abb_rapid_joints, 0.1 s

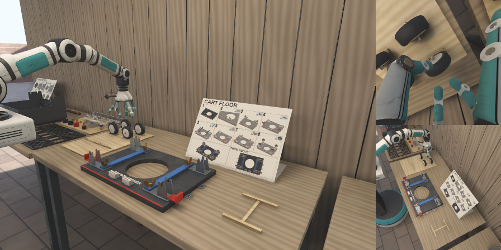R joints -13 63 49 0 67 13, 763 162 113, 0 -1 -100, 100 0 0, 43, tips 0 -30 146, 110 -36 131, 17 24 146, -17 24 146, -113 -37 129. Torso joints 693. Base. Camera -150 -1007 464, 77 57 -28, 60 -80 1
MoveAbsJ [-13.1,63.2,49.5,-0.2,67.5,13.0], vmax, fine, tool0;
g_MoveTo 43.4;
Set_thumb [0.0,-30.2,146.3];
Set_index [110.5,-35.8,131.4];
Set_middle [17.1,24.1,146.1];
Set_ring [-17.2,23.9,146.1];
Set_little [-113.0,-36.5,128.7];
Set_torso [692.6];
Set_base [0.0,0.0,0.0];

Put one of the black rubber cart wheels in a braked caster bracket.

MoveAbsJ [-12.7,64.2,50.2,-0.3,65.7,12.7], vmax, fine, tool0;
g_MoveTo 43.9;
Set_thumb [0.0,-30.0,146.2];
Set_index [113.8,-36.8,128.0];
Set_middle [17.2,24.5,146.3];
Set_ring [-17.3,24.2,146.2];
Set_little [-112.8,-36.0,128.9];
Set_base [0.1,-0.2,0.0];
